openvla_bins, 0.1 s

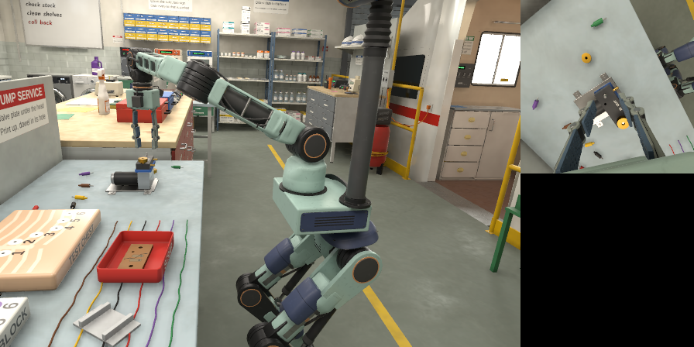R -403 -111 1272, -3 95 31, 98 8 -16, 50. Base. Camera 455, 5 -95 -31

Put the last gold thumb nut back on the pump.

126 129 143 130 91 116 92 128 128 128
